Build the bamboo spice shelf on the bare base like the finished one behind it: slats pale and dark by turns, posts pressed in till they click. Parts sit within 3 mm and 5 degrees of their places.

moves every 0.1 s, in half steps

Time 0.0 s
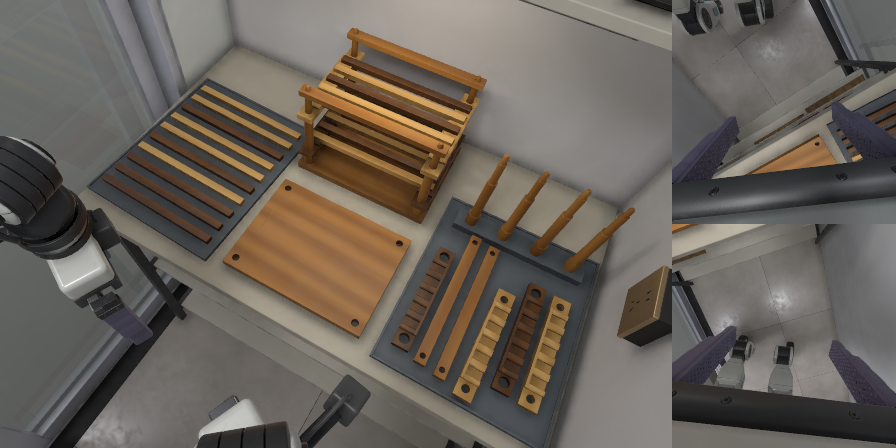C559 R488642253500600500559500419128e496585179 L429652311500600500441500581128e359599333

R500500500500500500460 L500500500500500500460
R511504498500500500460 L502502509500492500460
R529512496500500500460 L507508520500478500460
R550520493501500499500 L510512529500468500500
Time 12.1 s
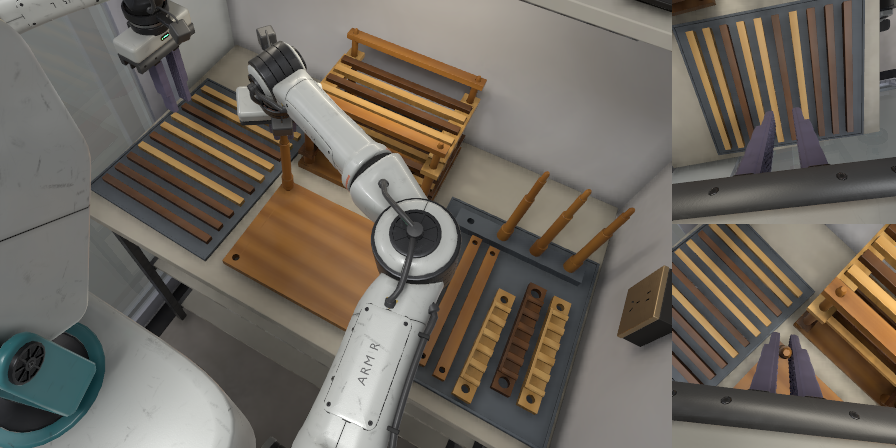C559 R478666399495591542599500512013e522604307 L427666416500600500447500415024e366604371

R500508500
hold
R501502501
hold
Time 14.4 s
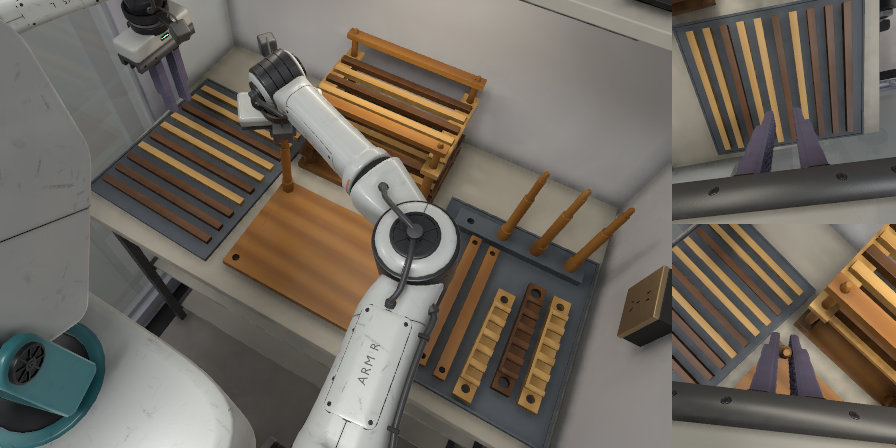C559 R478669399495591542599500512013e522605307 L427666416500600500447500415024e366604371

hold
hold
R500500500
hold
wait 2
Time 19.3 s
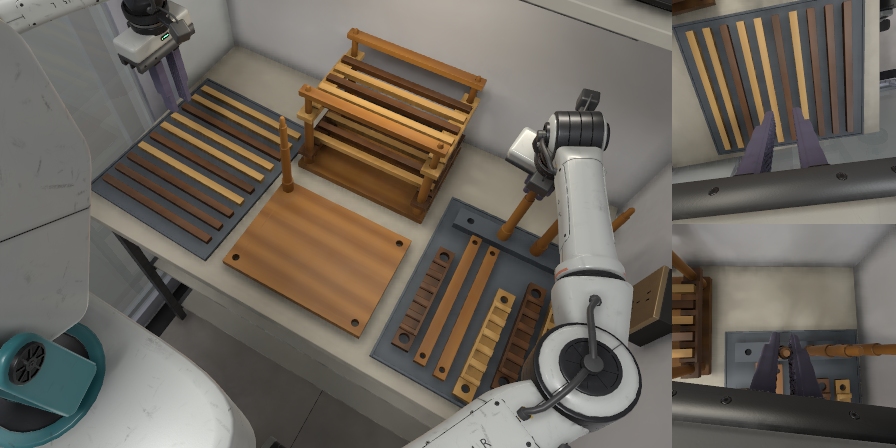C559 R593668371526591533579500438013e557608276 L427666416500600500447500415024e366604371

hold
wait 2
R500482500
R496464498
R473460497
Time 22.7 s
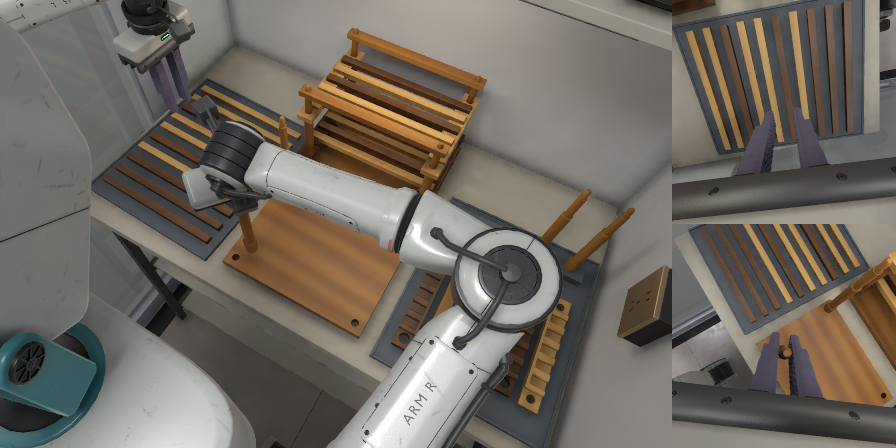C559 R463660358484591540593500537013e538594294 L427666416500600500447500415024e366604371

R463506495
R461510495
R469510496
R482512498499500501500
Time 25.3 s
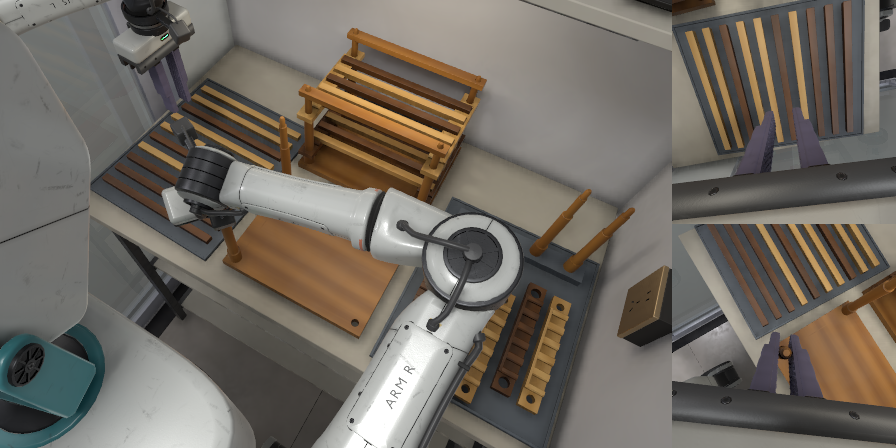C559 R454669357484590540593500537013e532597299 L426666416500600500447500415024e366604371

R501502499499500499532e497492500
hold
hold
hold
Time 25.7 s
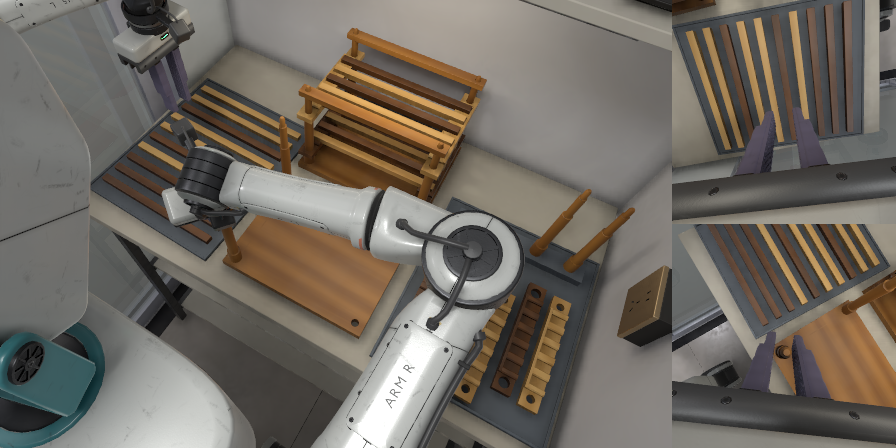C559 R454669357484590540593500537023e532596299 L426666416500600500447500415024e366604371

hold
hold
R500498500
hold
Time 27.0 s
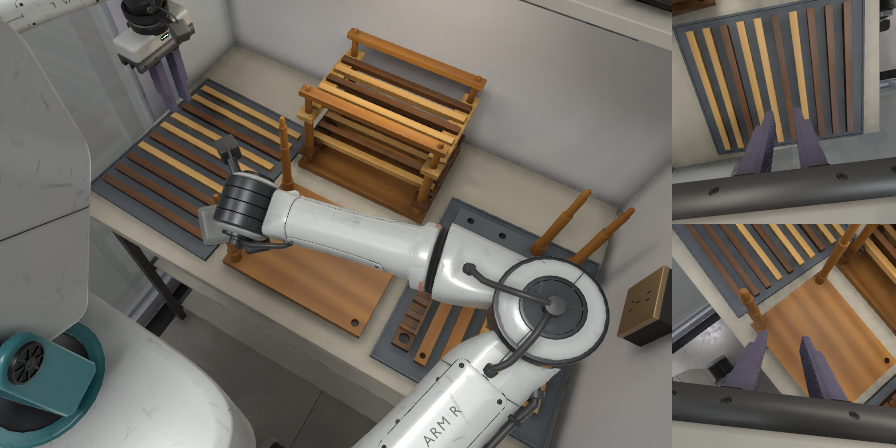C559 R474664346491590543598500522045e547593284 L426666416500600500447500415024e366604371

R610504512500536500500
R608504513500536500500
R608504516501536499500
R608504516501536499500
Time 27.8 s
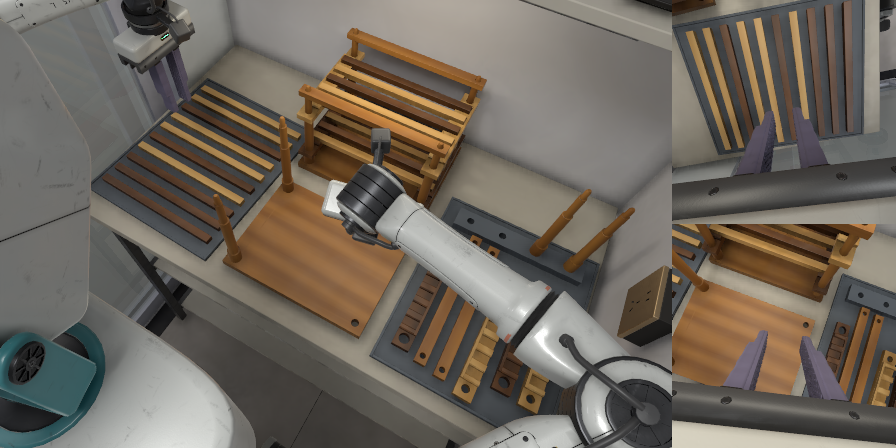C559 R522666353514589543595501468045e560597265 L427666416500600500447500415024e366604371

R609498507503536497500e510506478
R610500506501536499500
R609500504501536499500
R607502503500536497500
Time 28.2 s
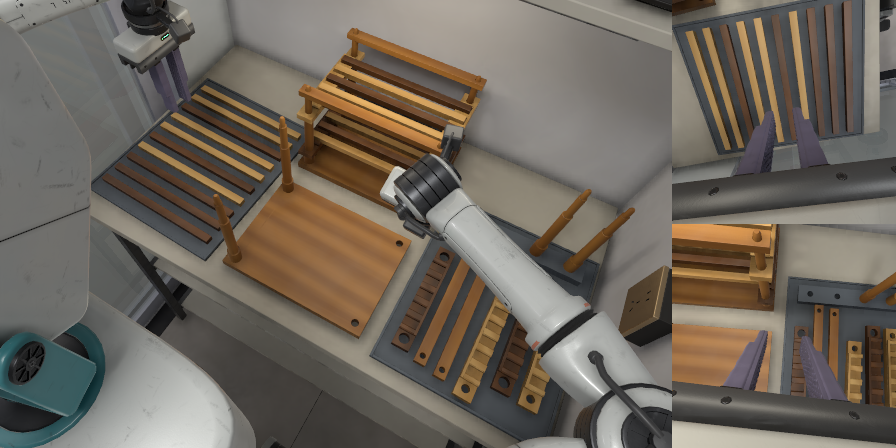C559 R546665354526589539583501444045e562599261 L427666416500600500447500415024e366604371

R607502503502536496500
R609502502503534497500
R609502502503534497500
R609502502500536497500
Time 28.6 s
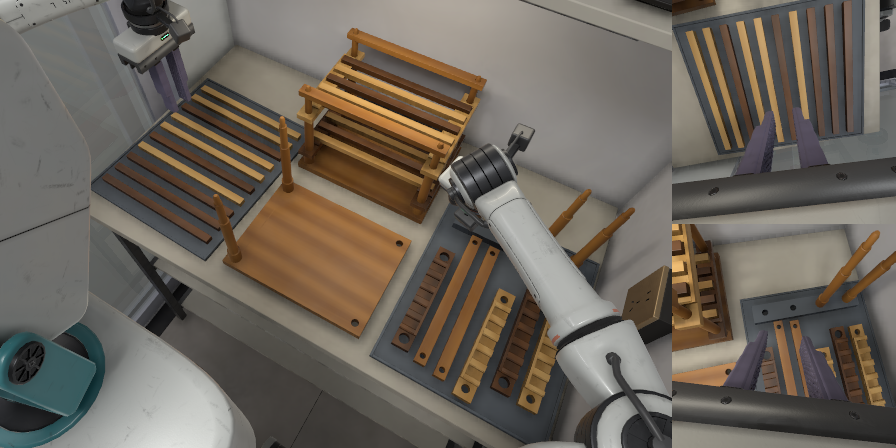C559 R568666354535588532567500426045e563601260 L426666416500600500447500415024e366604371

R606502504500536497500e493504525
R599502508503534497500e491504526
R587502510503530497500e488504532
R566502511500522497500
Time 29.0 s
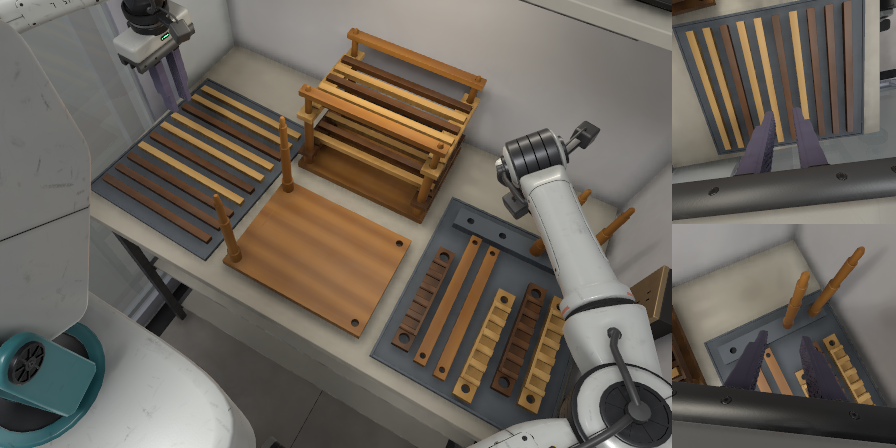C559 R590666355544587522545500411045e561602266 L427666416500600500447500415024e366604371

R542500511500512497500
R519498507501506499500
R503498503501502499500
R499500501
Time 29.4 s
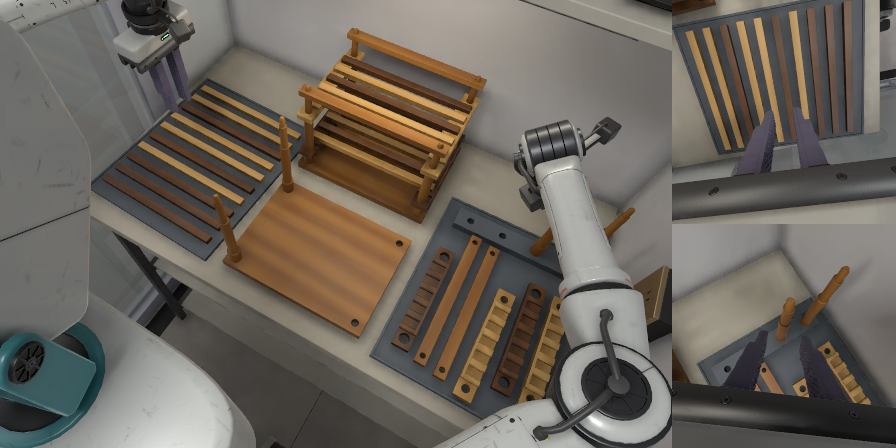C559 R598667357546587518537500407045e559603270 L427666416500600500447500415024e366604371

hold
R503500503
R517502507
R532504514
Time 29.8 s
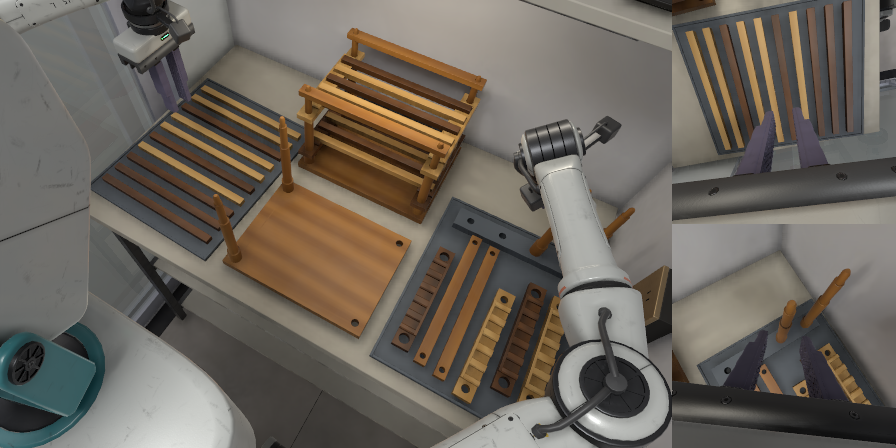C559 R600667358547587518537500407045e559603271 L426666416500600500447500415024e366604371

R539504516
R537502518
R532502514
R526500511
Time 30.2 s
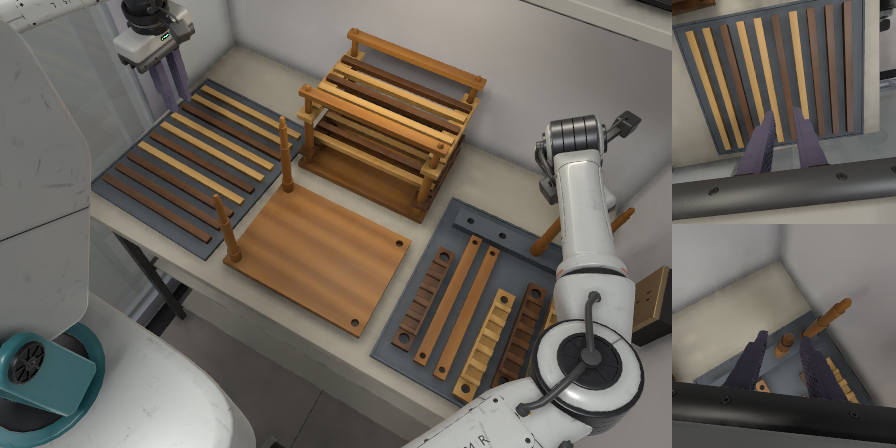C559 R608667361546587518537500407045e557606276 L427666416500600500447500415024e366604371

R515500505
hold
hold
R500498500500500500460
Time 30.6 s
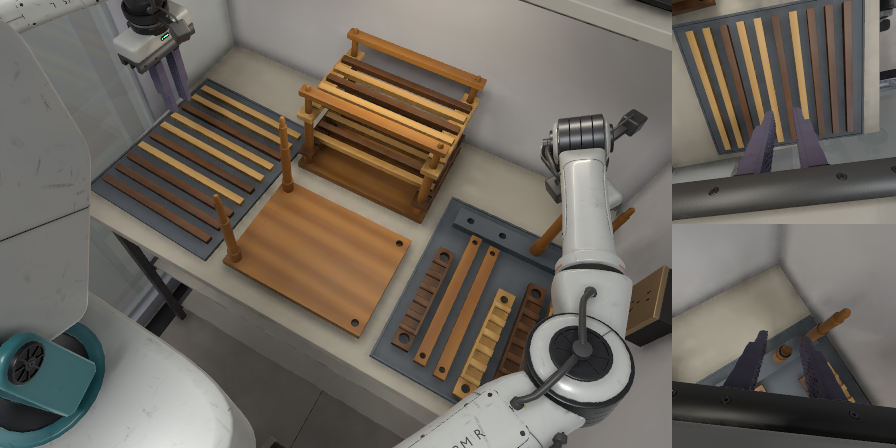C559 R610667362546587518537500407045e556606278 L427666416500600500447500415024e366604371

R501500501500500500460
R500500500500500500460
hold
R500498500500500500474
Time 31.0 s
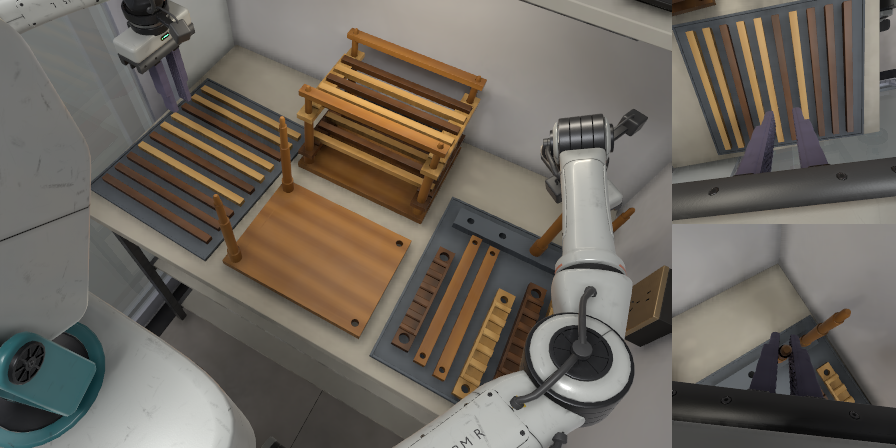C559 R610667362546587518537500407013e556606278 L427666416500600500447500415024e366604371

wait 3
R500500500
hold
hold
R500482500
R496466498
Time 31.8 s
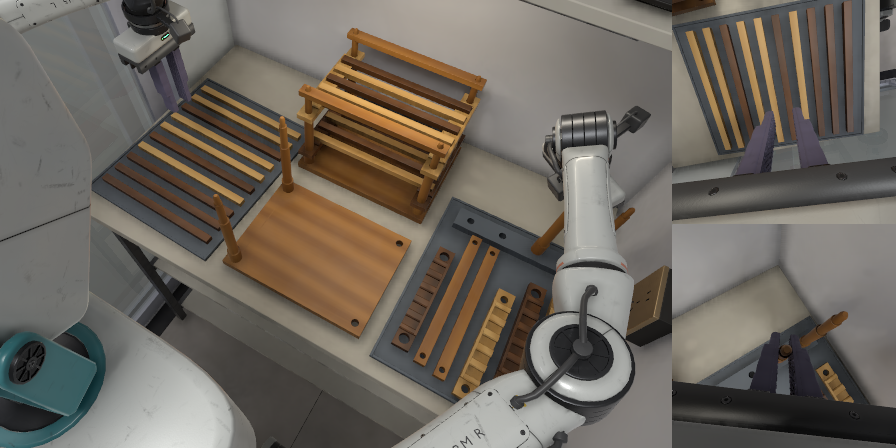C559 R610666362546587518537500407013e556606278 L427666416500600500447500415024e366604371

R478462496
R455470495500502500500
R430480491500510500500
R409488488500518500500
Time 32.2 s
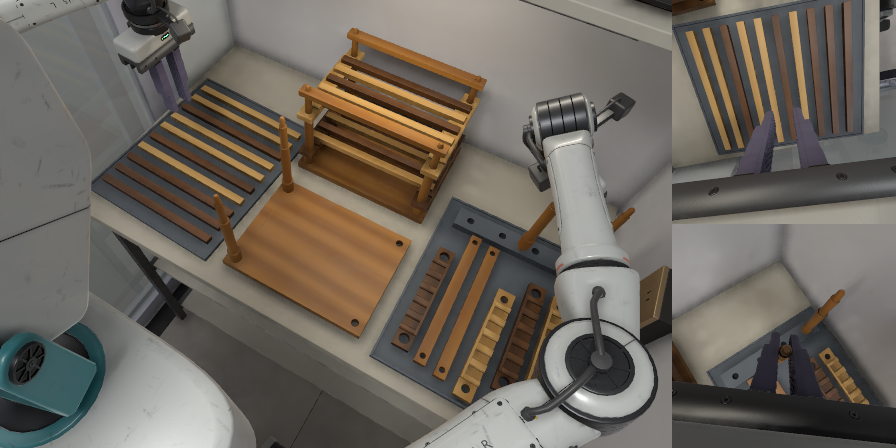C559 R598659360548586516532500405013e556601275 L427666416500600500447500415024e366604371

R400492488500522500500
R399496489499522501500
R397500490499522501500
R397502493499524501500
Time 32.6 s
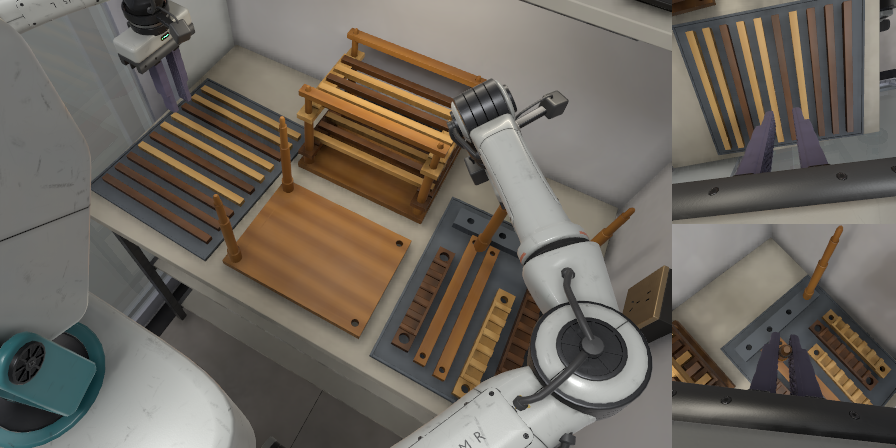C559 R575658358550586508516500401013e554597277 L427666416500600500447500415024e366604371

R397502493499524501500
R397502493499522501500
R397502493500522500500e461486540
R398502495500522500500
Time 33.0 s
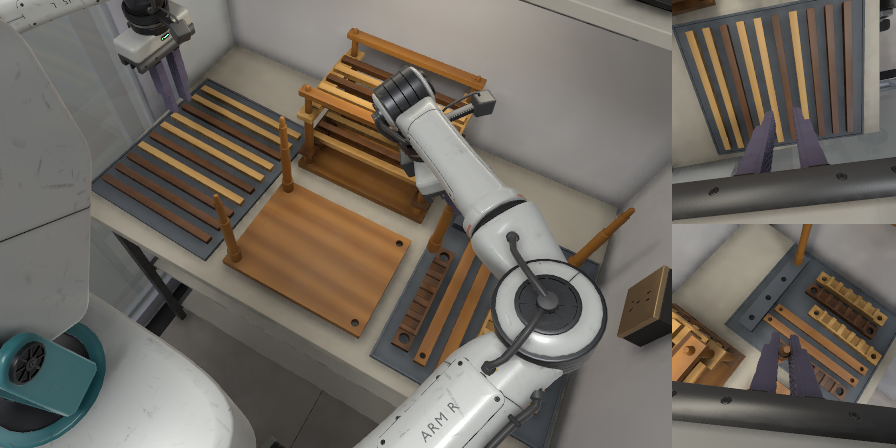C559 R552659356551586499499500400013e546594286 L427666416500600500447500415024e366604371

R405502493499520501500
R414504494500518503500
R438508497501514501500
R462508499500508500500
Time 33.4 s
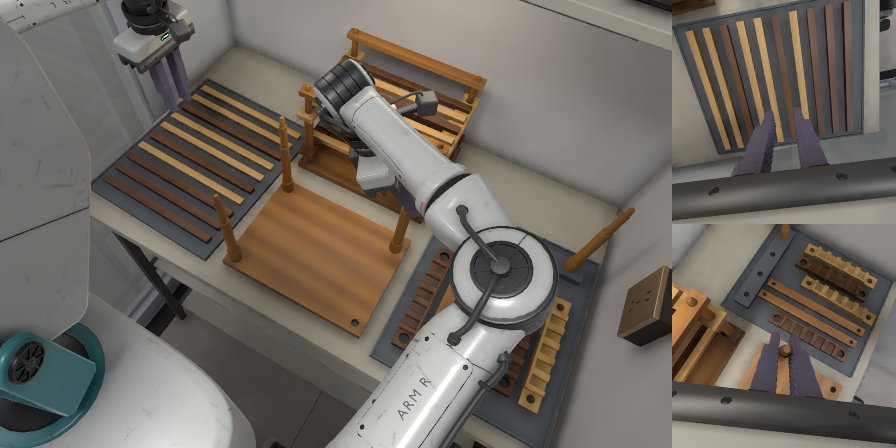C559 R536660355550586493487500401013e538594293 L426666416500600500447500415024e366604371

R482506500
hold
hold
hold
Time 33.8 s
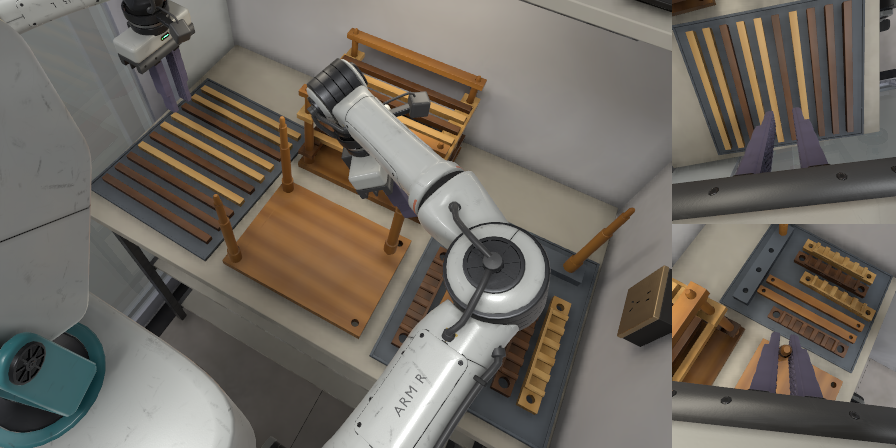C559 R535660355550587493486500401013e537594295 L427666416500600500447500415024e366604371

R515502516
R528504531
R529508533501500501500
R524510527
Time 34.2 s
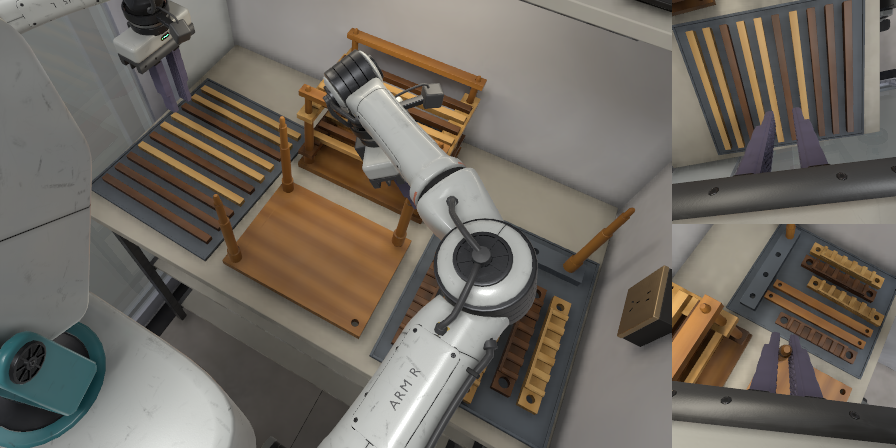C559 R539661361549587493486500401013e536596296 L427666416500600500447500415024e366604371

R516512518
R507514507
R501512501
R500508500
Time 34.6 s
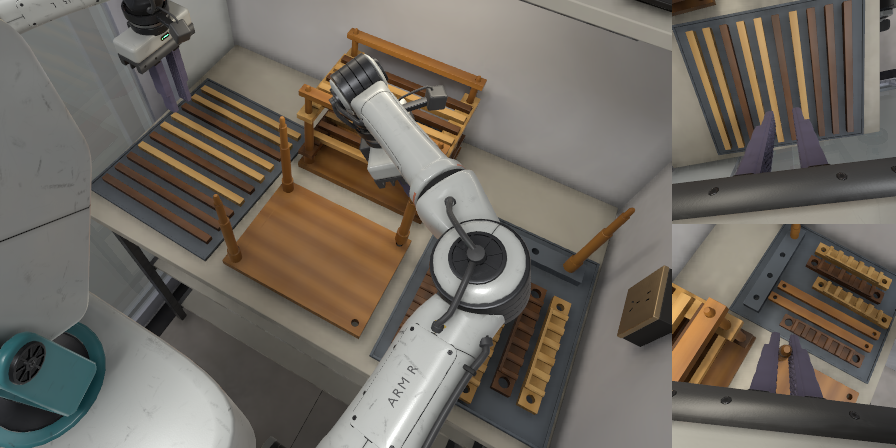C559 R541664363549587494486501401013e535598297 L427666416500600500447500415024e366604371

R500508500
R500510500
R500510500
R500510500
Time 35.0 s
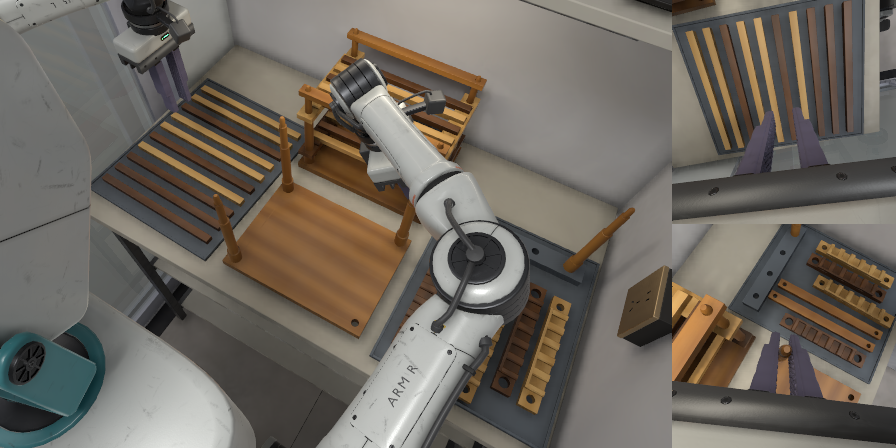C559 R541666363549587493486500401013e535599298 L427666416500600500447500415024e366604371

hold
R500502500
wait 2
R500506500
R500514500
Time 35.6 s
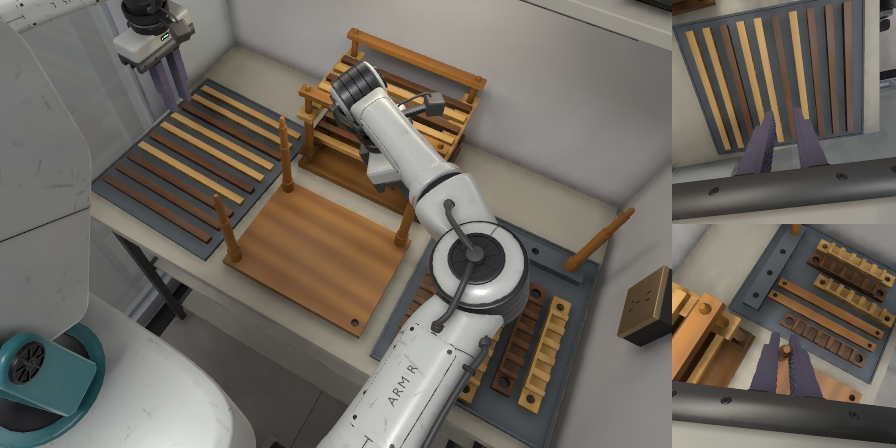C559 R541667363549587493486501401013e535599298 L427666416500600500447500415024e366604371

R500518500
R500518500
R500522500
R501528501
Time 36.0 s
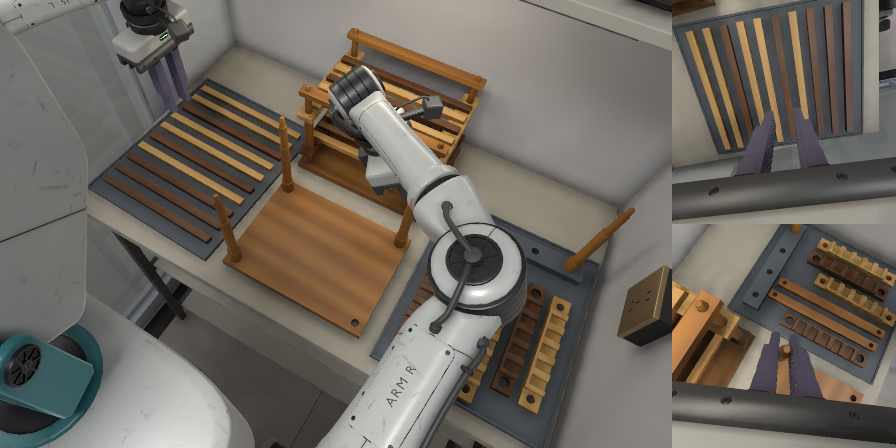C559 R541668363550587494486501401013e535600298 L426666416500600500447500415024e366604371

hold
hold
hold
R501514501
R503504500499500501532
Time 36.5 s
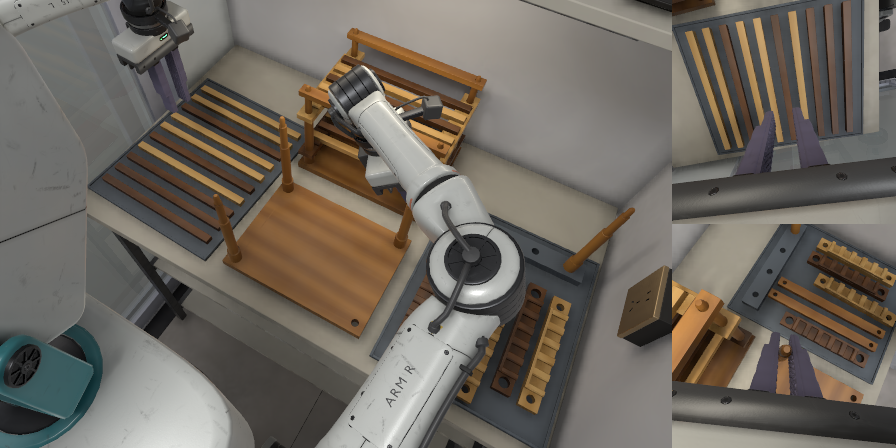C559 R541668363549587493486501401013e535600298 L426666416500600500447500415024e366604371

R503500500
hold
R500500500
hold
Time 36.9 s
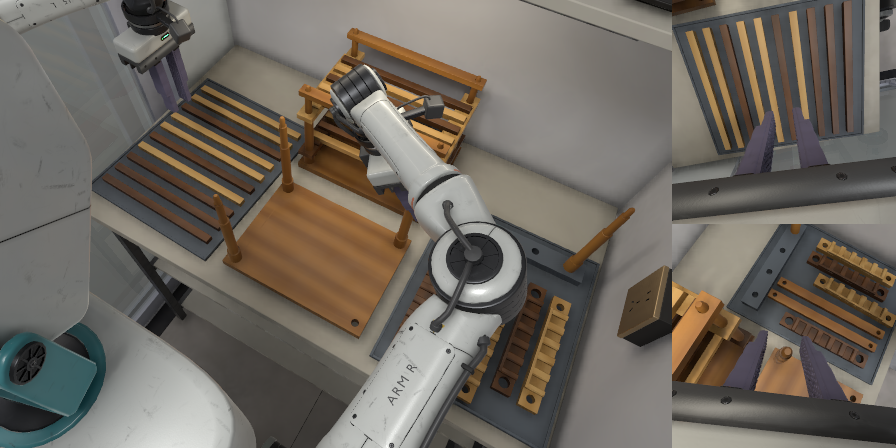C559 R542669363549587493486500401045e535600298 L427666416500600500447500415024e366604371

hold
hold
hold
R479494503
R456486508
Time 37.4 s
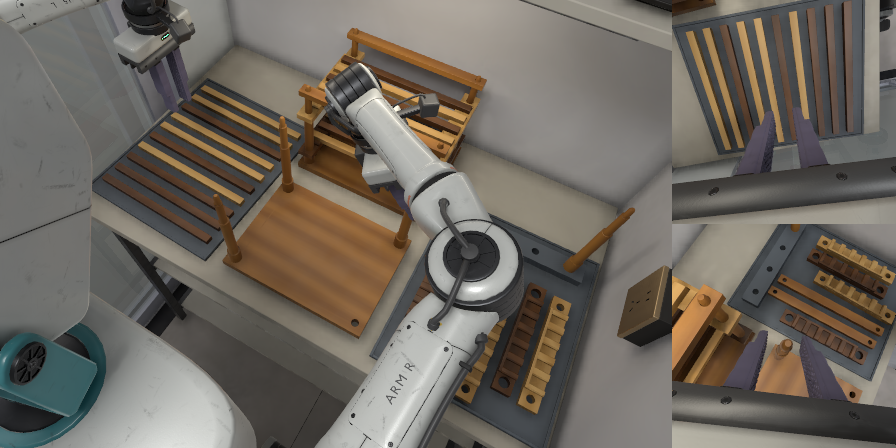C559 R538668363549587493486500401045e534600299 L427666416500600500447500415024e366604371

R444462510500494500500
R452440506500486500500
R489422499500480500500
R532418493500480500500
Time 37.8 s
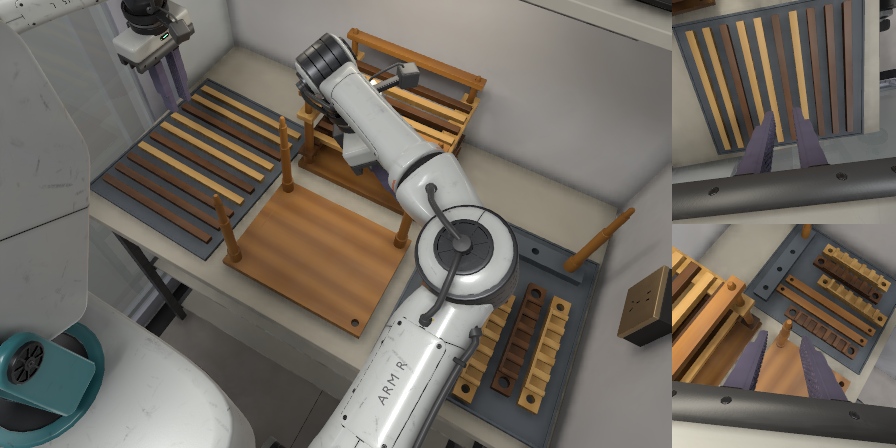C559 R531656364550587498495500400045e531594299 L426666416500600500447500415024e366604371

R569434490500480500500
R590458486500478500500
R601482484500478500500
R604500482500480500500
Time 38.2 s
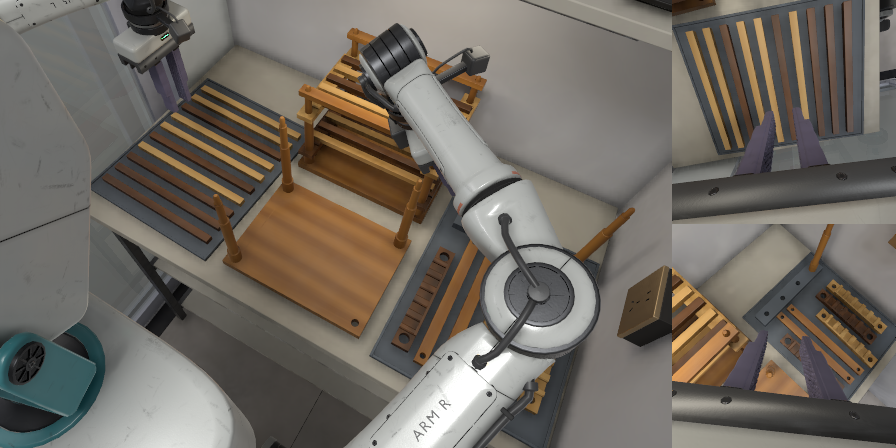C559 R549646362549587506512500401045e543589287 L427666416500600500447500415024e366604371

R603518480499480499500
R600532480499480499500
R598540477500480500500e549522440
R595544474500480500500e544522439
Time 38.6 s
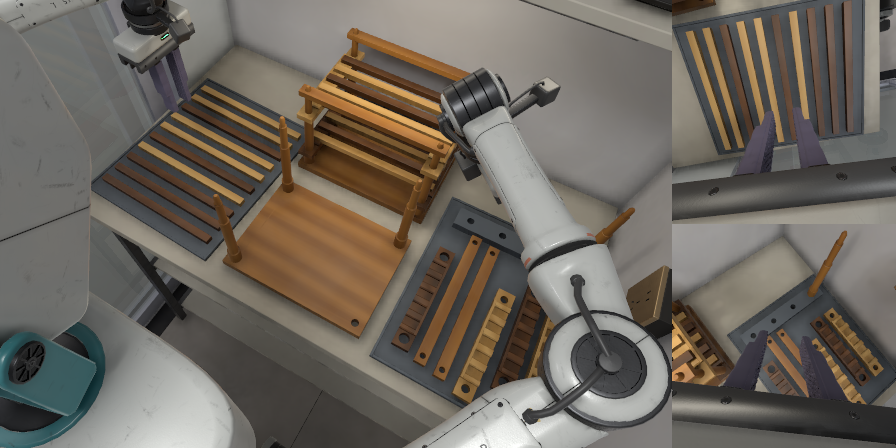C559 R574653356547587514529500404045e554594274 L427666416500600500447500415024e366604371

R591546472500482500500
R592544474501486499500
R595542474
R596538473
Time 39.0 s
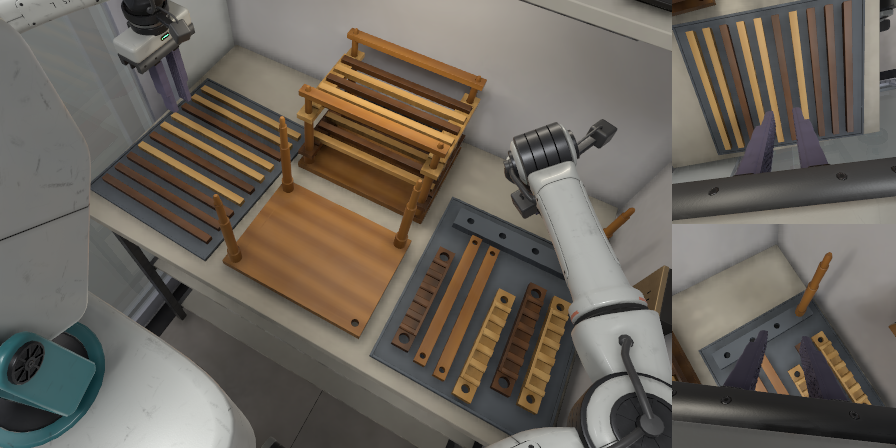C559 R595663350546587519537500407045e562600263 L427666416500600500447500415024e366604371

R595530480500500500500
R588520488
R565512498
R542504505
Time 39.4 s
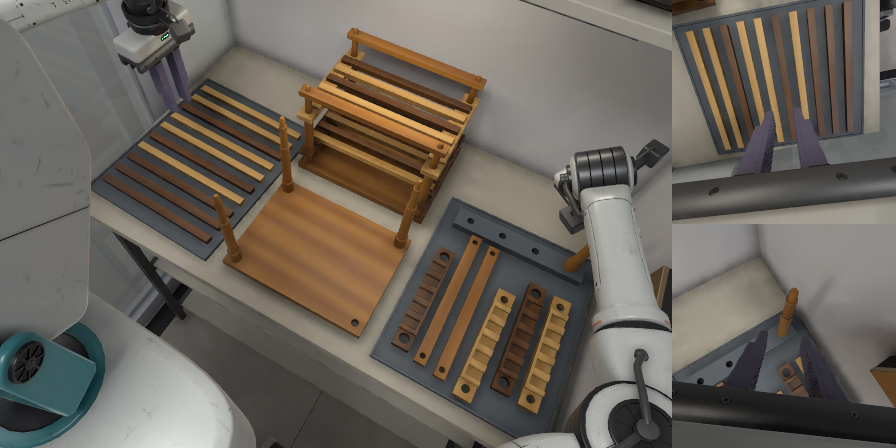C559 R612667348546587518537500407045e563605262 L427666416500600500447500415024e366604371

R519500507
hold
hold
hold
hold
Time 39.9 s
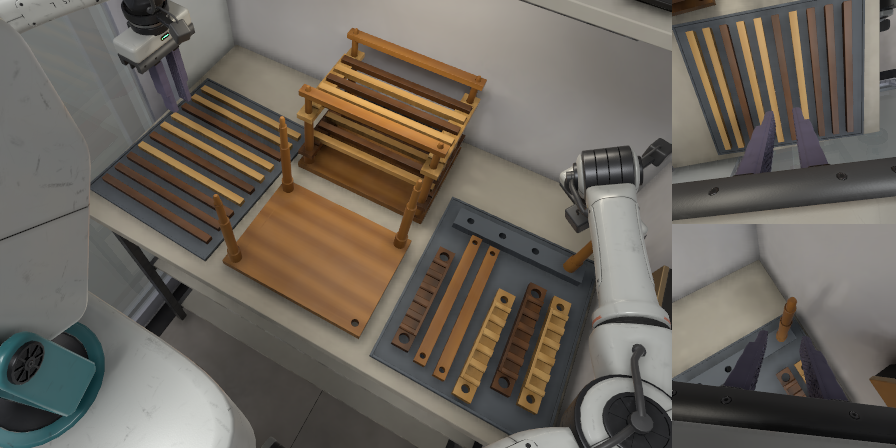C559 R614667349546587519537500407045e563605264 L427666416500600500447500415024e366604371

R517502507
R533504513
R539504516
R539500516
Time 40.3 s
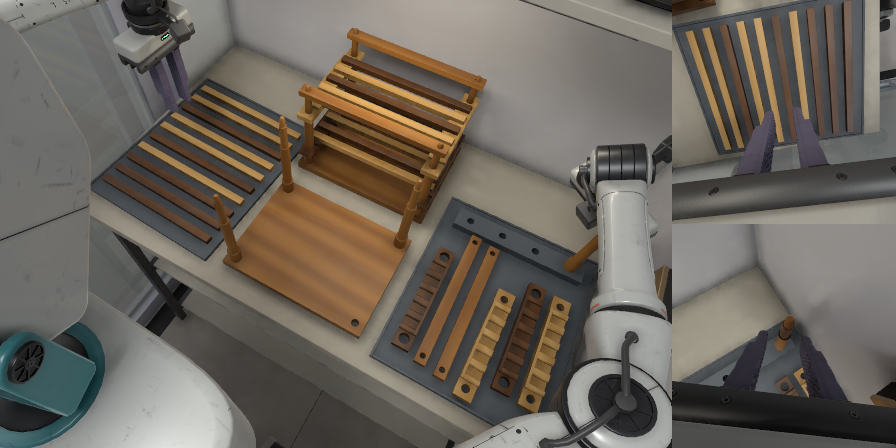C559 R619667351546587519537500407045e561607268 L427666416500600500447500415024e366604371

R533500513
R526500511
R515500505
hold
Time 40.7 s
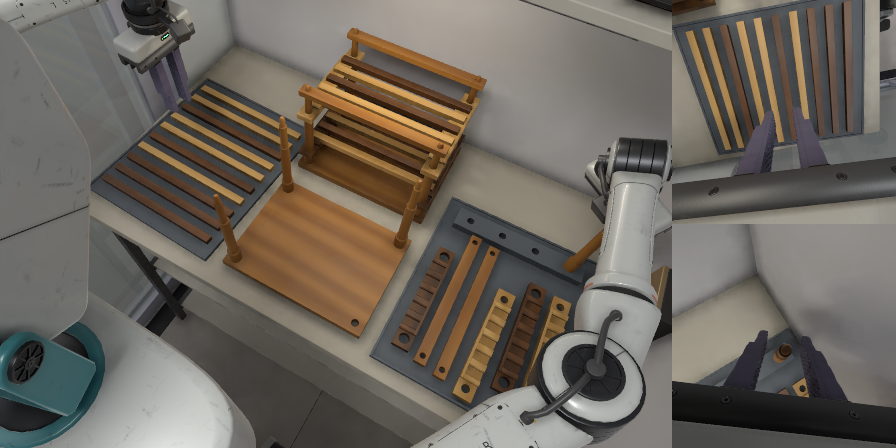C559 R625667353546587519537500407045e558609274 L427666416500600500447500415024e366604371

hold
R501500501499500499460
R501500501499500499460
R500500500500500500460
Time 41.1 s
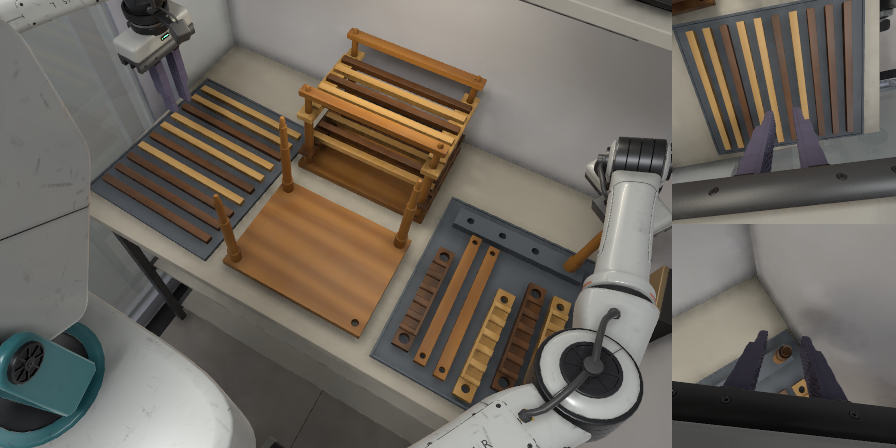C559 R625667353546587518537500407045e558609275 L427666416500600500447500415024e366604371

hold
hold
R499500501500500500476
hold
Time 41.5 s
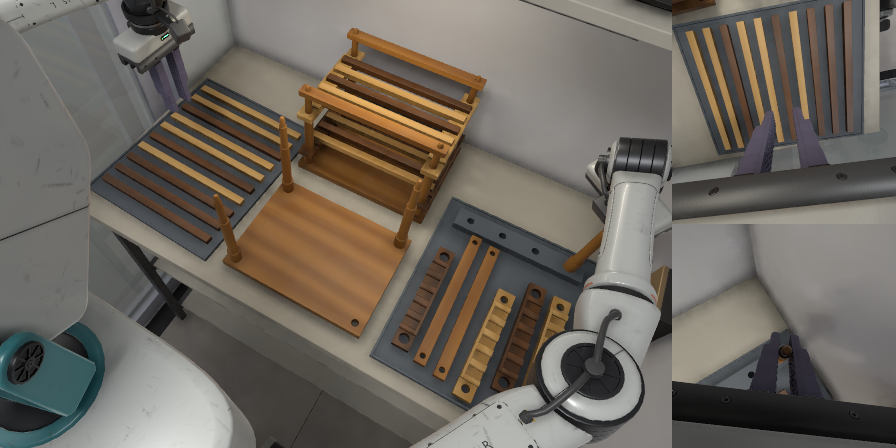C559 R625667353546587518537500407013e558609275 L427666416500600500447500415024e366604371

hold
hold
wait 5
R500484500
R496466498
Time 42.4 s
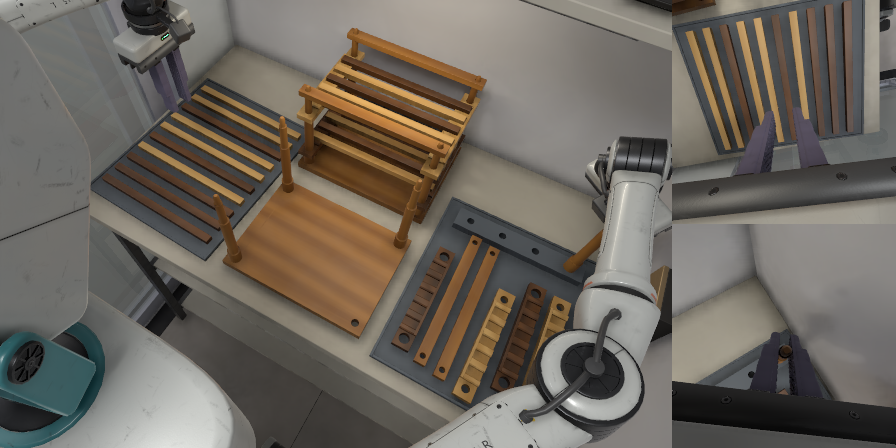C559 R625666353546587518537500407013e558608275 L427666416500600500447500415024e366604371

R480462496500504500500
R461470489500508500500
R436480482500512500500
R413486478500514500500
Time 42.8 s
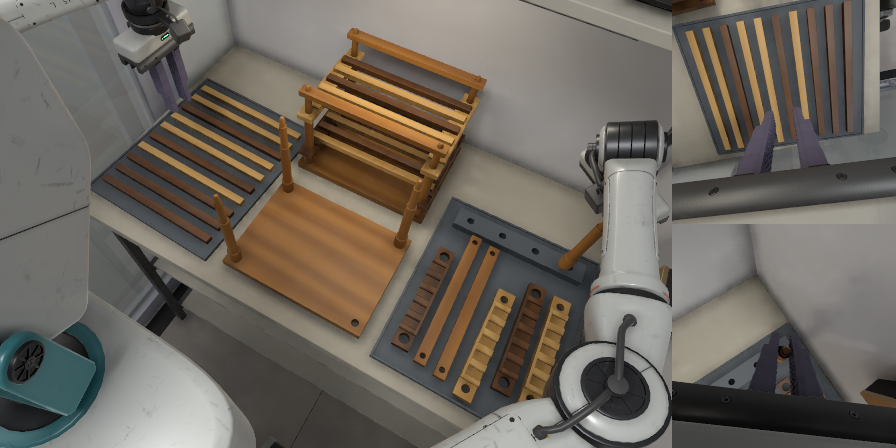C559 R617659351548586516532500405014e560603269 L427666416500600500447500415024e366604371

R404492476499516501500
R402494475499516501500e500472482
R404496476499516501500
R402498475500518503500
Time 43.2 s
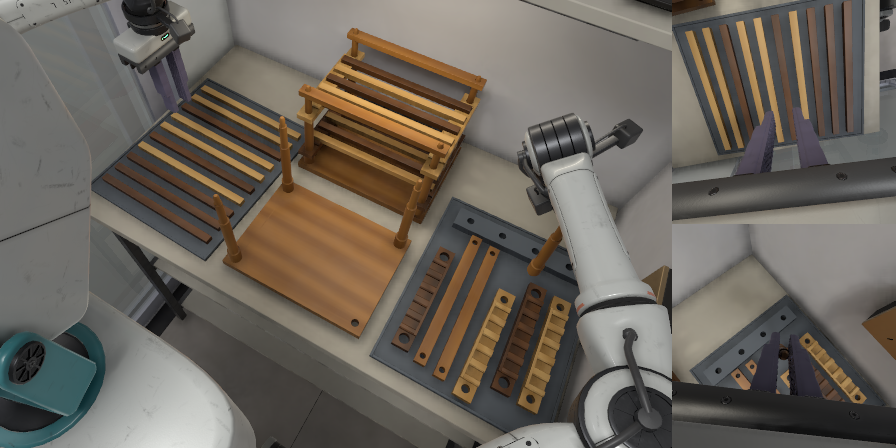C559 R598658347550586511522500402013e561598264 L427666416500600500447500415024e366604371

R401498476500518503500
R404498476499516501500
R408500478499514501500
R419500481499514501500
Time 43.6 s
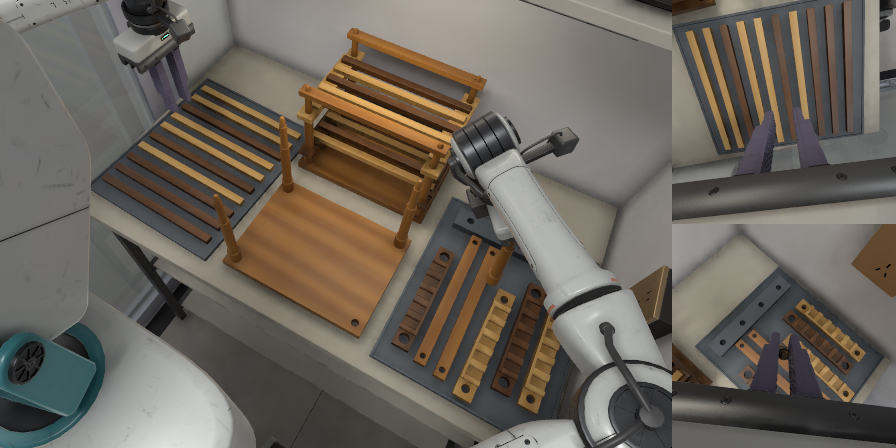C559 R575657341551586505509500400013e559595265 L427666416500600500447500415024e366604371

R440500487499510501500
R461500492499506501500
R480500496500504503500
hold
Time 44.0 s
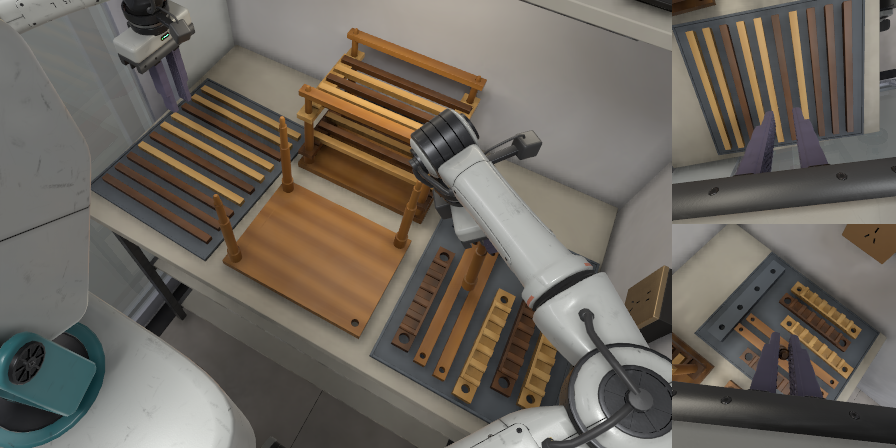C559 R565657339550586501503500400013e558593268 L427666416500600500447500415024e366604371

hold
B498500500
R500500500 B490500500
B476500500
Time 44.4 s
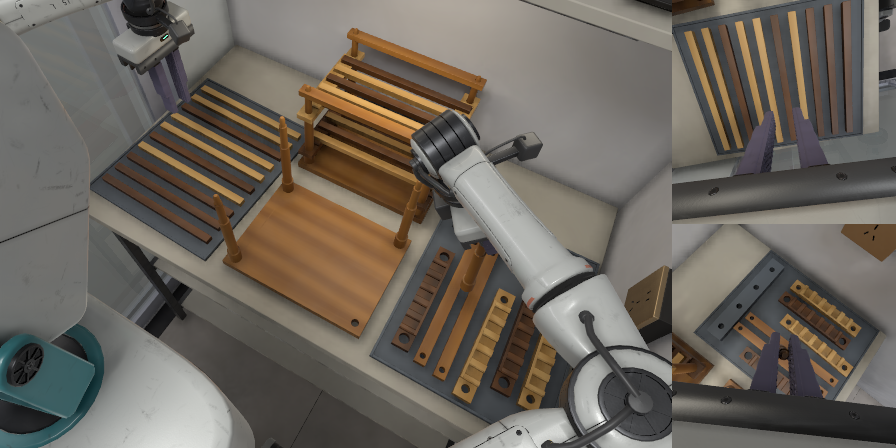C559 R564658338550587501503500400013e557593266 L426667415500600500447500415024e366604370

B465500501
B462500501
B471500500
B487500500
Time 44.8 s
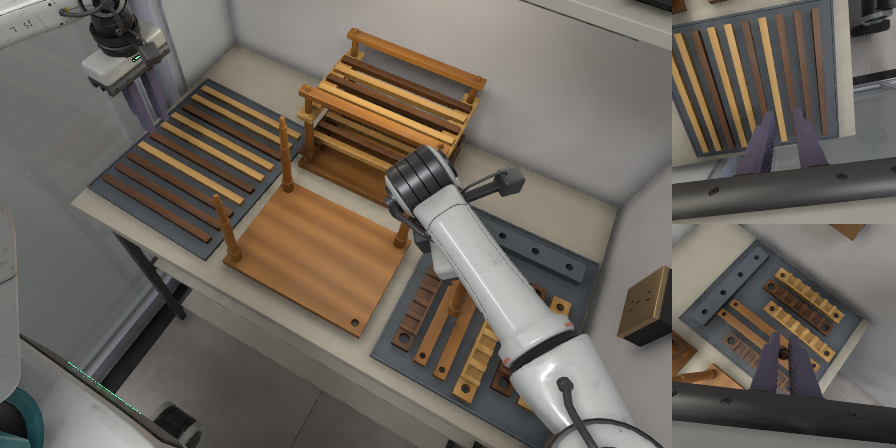C559 R556657324550587502503500400013e549593253 L418666402500600501447501415024e358604357

hold
hold
hold
hold
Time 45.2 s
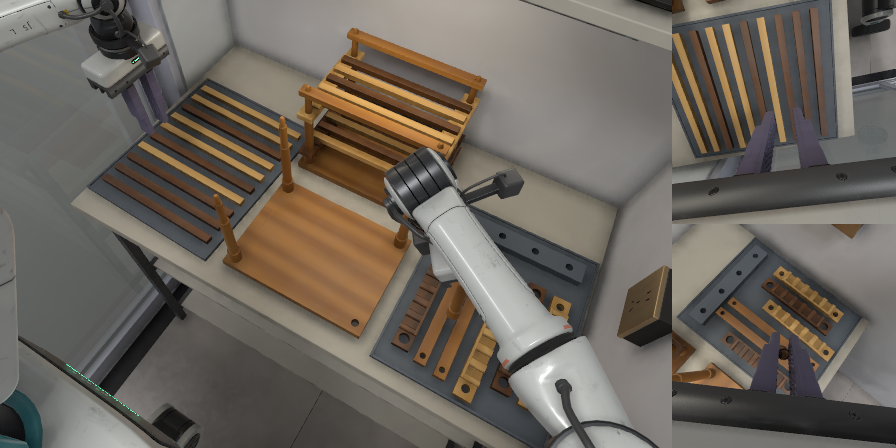C559 R557657325550587501503500400013e549593253 L418666402500600500447500415024e358604357

hold
hold
R482502495500504500500
R458502489500506500500
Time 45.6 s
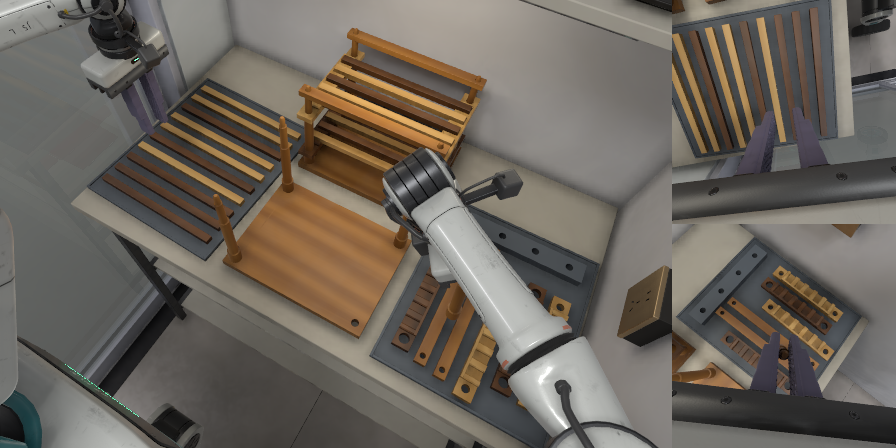C559 R555657324550587501502500400013e549593254 L418666402500600500447500415024e358604357

R437502484500510500500
R420500480500514500500
R412500477500514500500e471474531
R409502477499514501500e463464533
